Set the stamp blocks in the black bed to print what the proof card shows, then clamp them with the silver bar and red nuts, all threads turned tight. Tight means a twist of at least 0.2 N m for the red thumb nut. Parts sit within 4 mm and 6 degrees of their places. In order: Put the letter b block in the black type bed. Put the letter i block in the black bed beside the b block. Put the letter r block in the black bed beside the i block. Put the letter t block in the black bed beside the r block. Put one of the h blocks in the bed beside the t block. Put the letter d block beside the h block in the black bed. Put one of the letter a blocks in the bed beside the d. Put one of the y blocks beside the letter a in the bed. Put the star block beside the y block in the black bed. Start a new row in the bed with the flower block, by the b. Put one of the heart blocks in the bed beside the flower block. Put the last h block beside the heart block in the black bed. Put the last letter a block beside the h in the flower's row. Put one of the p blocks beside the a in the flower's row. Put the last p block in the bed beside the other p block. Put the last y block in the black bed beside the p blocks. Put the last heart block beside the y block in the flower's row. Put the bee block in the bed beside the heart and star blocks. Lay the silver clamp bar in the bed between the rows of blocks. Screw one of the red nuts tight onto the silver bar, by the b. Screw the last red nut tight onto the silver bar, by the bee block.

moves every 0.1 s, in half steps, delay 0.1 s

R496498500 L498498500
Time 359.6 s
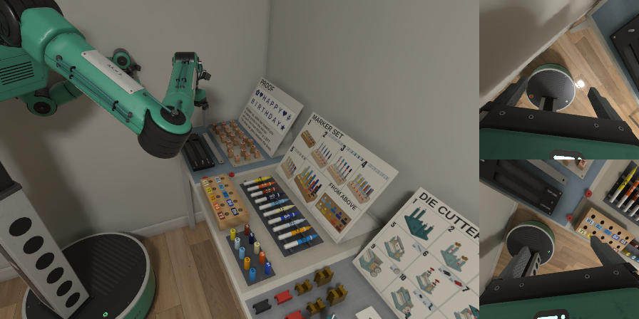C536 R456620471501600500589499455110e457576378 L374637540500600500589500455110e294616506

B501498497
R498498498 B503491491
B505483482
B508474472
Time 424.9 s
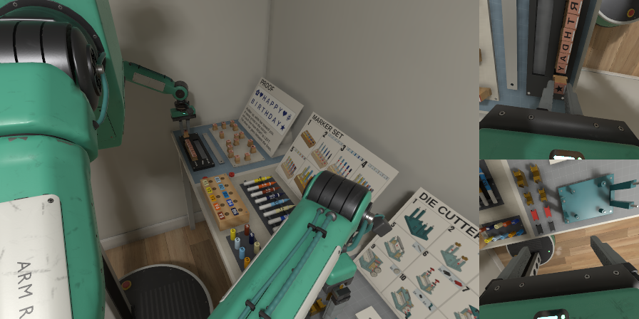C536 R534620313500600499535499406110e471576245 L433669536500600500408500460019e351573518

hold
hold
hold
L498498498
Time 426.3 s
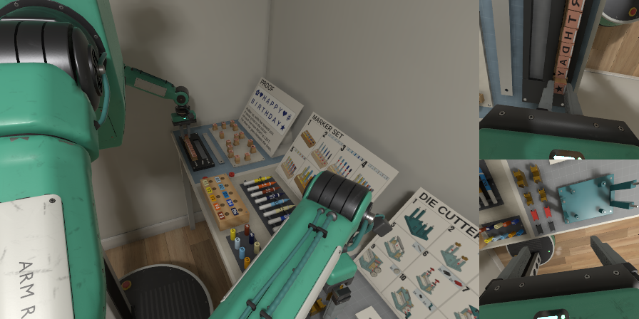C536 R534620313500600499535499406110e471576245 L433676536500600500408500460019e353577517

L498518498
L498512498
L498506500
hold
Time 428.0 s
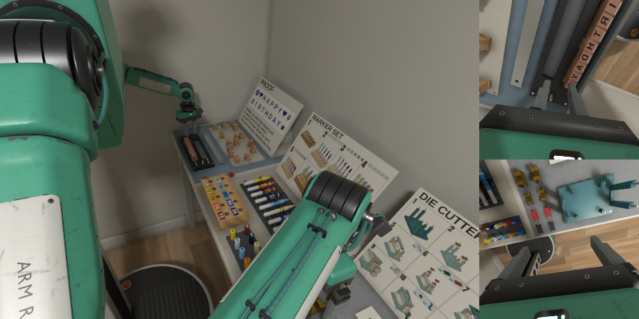C536 R534620313500600499535499406110e471576245 L441671538500600500424500435032e356580516

L601494533502398500500
L601498533502396500500
L601504533502394500500
L586506528502410500500
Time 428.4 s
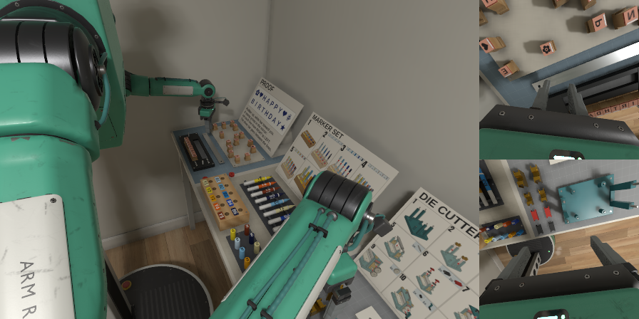C536 R534620313500600499535499406110e471576245 L464671546500600500493500400032e376597510

L561506519502436500500
L531506511502464500500
L510502505
L498498502502498498500
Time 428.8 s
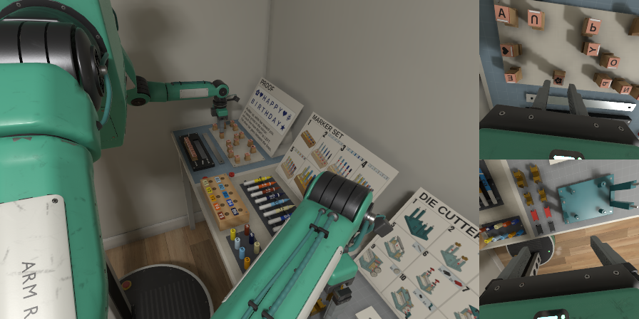C536 R534620313500600499535499406110e471575245 L476673549499600500535500406032e394604505

hold
hold
L498522500
L498544502
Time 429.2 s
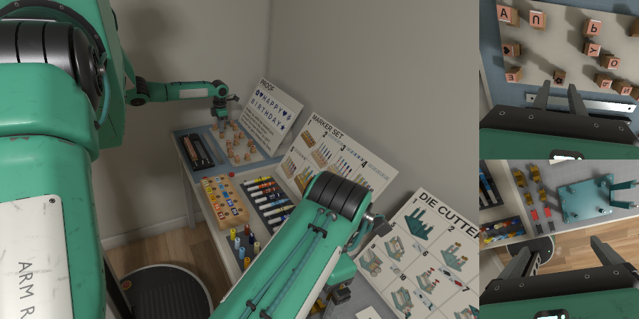C536 R534620313500600499535499406110e471576245 L475673549500600501535501406032e394604505

L498536500
L498516500
hold
L496500500500498500468
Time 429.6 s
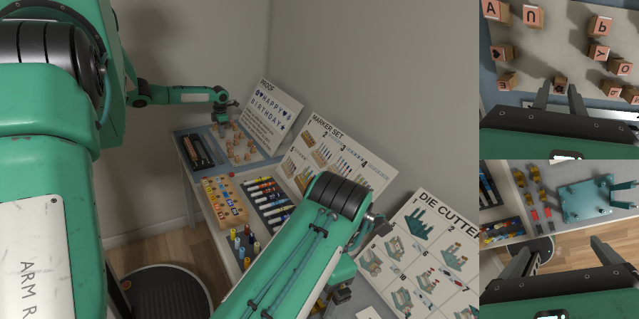C536 R534620313500600499535499406110e471576245 L475680549500600500535500406032e396605504

hold
hold
hold
L498496498
L498482498
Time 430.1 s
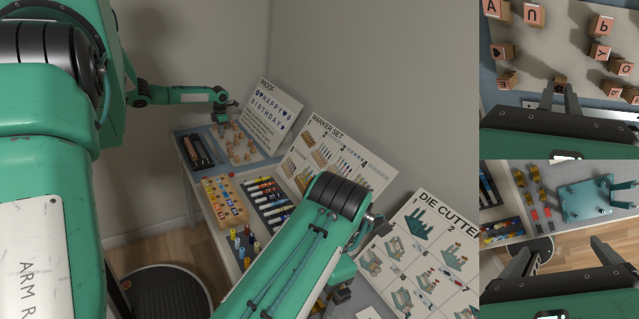C536 R534620313500600499535499406110e471576245 L475680549500600500535500406019e396605504

L498466500
L498452500
L498448496498504500500
L492464481498518500500
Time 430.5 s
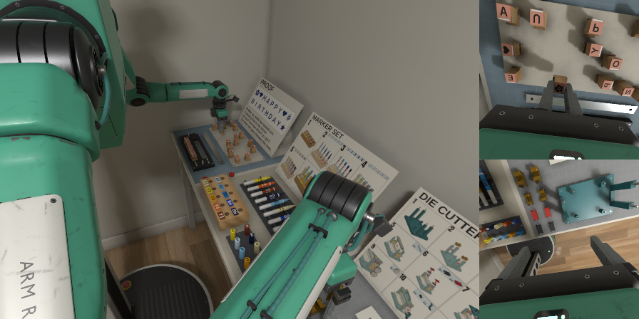C536 R534620313500600499535499406110e471576245 L475672549500600500535500406019e394604505

L483484462500538500500
L472492429500566500500
L464492404498592500500
L459494392498604500500
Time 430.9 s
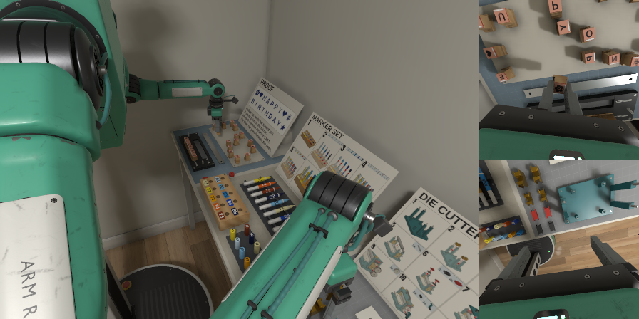C536 R534620313500600499535499406110e471576245 L471668538500600501497501400019e386602507

L458498390498606500500e445474513
L459504392498604500500
L461508396498600500500
L469508421498578502500
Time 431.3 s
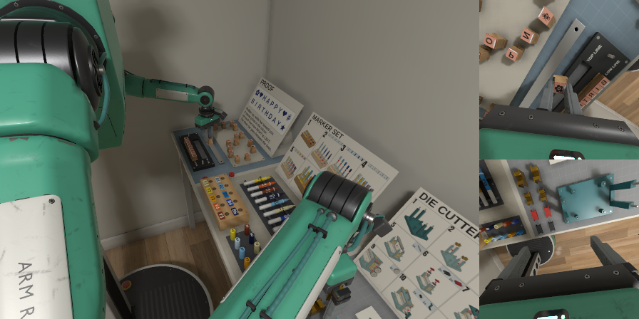C536 R534620313500600499535499406110e471576245 L462668512500600501420501440019e371594511

L480506450498550500500
L490502475498524500500
hold
hold
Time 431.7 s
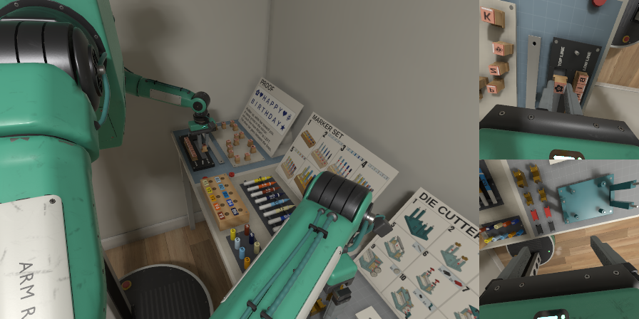C536 R534620313500600499535499406110e471576245 L460669505500600500408500460019e369592513

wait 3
L500498502
hold
hold
L498500500
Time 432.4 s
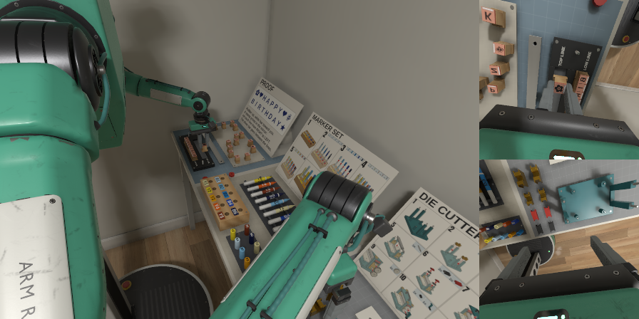C536 R534620313500600499535499406110e471576245 L460669505500600500408500460019e370592513

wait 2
L498506496
L499514494
L498526496
L500534500
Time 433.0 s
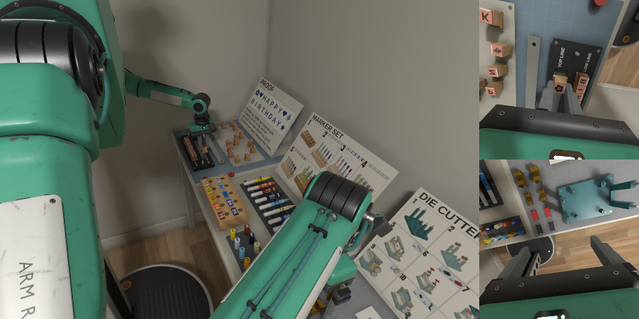C536 R534620313500600499535499406110e471576245 L460671505500600500408500460019e370593512

L500534500
L498526500
L498518500
L500514500
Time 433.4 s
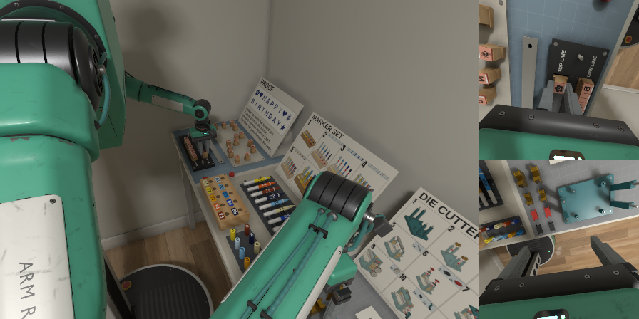C536 R534620313500600499535499406110e471576245 L460678504500600500408500460019e371595510

L502506498
L502500496500500498500
L503500494
hold
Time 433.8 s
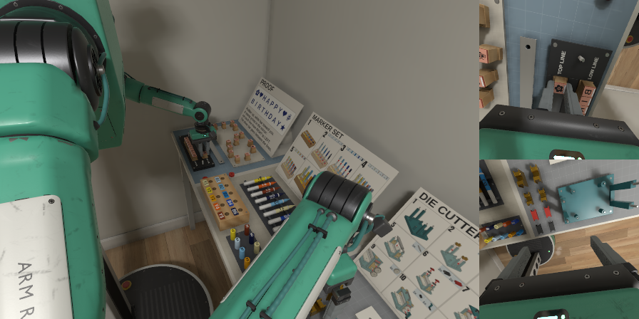C536 R534620313500600499535499406110e471576245 L460680504500600500408500460019e371596509

hold
L502500498498500500510
hold
L500500500
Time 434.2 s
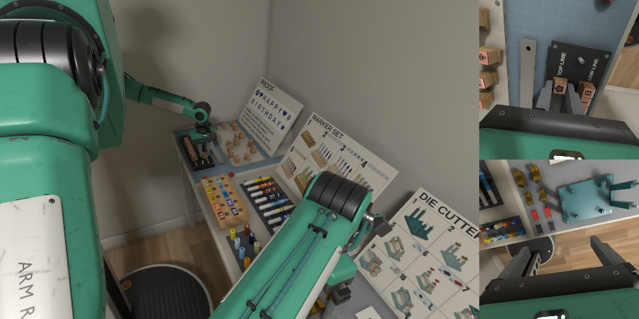C536 R534620313500600499535499406110e471576245 L461680504500600500408500460029e372597509

hold
L498492500
L498470500
L498450504500498500503e491486511
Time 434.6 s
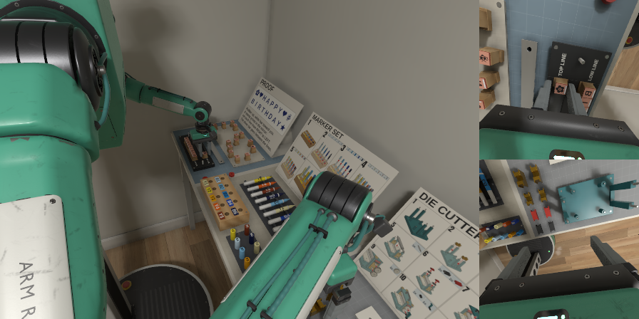C536 R534620313500600499535499406110e471576245 L461679504500600499408500460029e372596509

L502462518502488500500
L507484539500476500500
L516490572500456500500
L521490598502438500500
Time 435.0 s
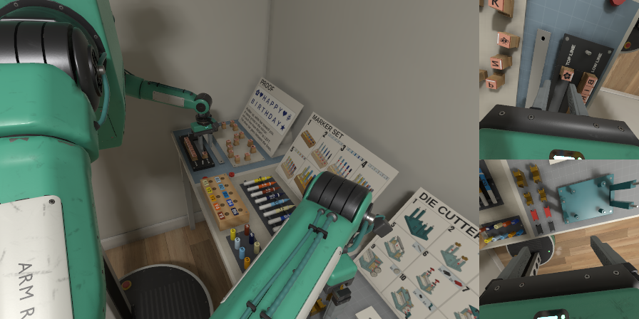C536 R534620313500600499535499406110e471576245 L463671513500600500418500443032e372595511

L524492609502430500500
L524494613500428500500
L524494613500430500500
L526496611502430500500
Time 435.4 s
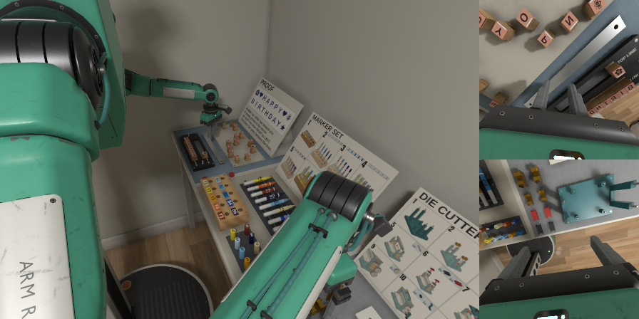C536 R534620313500600499535499406110e471576245 L468670538500600499460499408032e380597511

L526500611504430500500
L524502613504428500500
L524504613502428500500
L522506608502432498500
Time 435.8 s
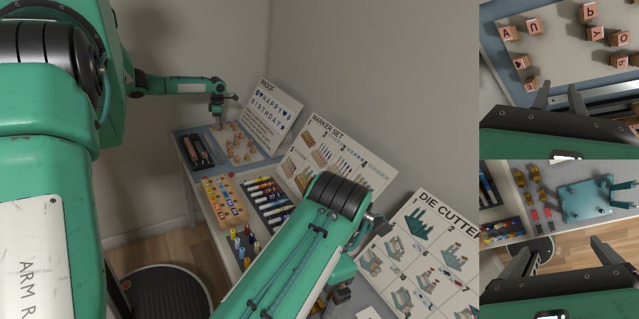C536 R534620313500600499535499406110e471576245 L473671562500600499514499401032e397598512

L517506584504448498500
L511502553504468500500
L504498526502484500500
hold
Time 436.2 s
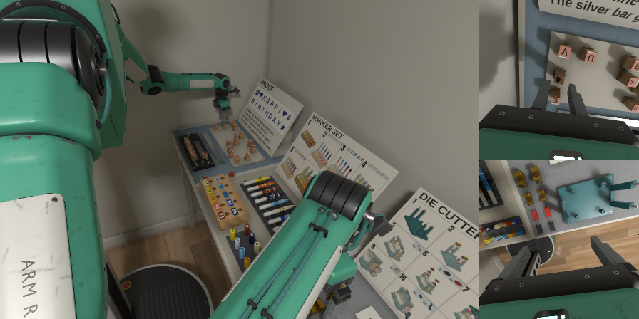C536 R534620313500600499535499406110e471575245 L476673575500600499540499409032e408595514

hold
hold
L500524498
L502544496
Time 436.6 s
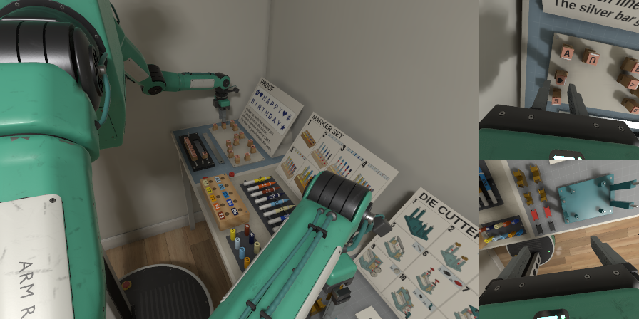C536 R534620313500600499535499406110e471575245 L476673575500600500541500409032e409595514

L503536494
L500514496502502500500
L496504500
L496500500500500500468
